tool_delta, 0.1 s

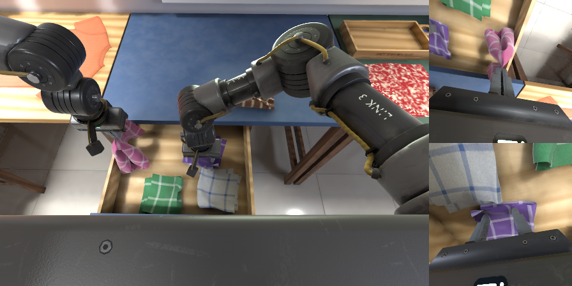R -37 662 293, 0 100 9, -100 0 3, 50. L -278 512 304, -7 98 19, -100 -7 0, 2. Base. Head 0 62. Camera 1357, 0 88 47, 100 0 0

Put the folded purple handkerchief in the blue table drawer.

R506499500 L500500500500500500501 E499500
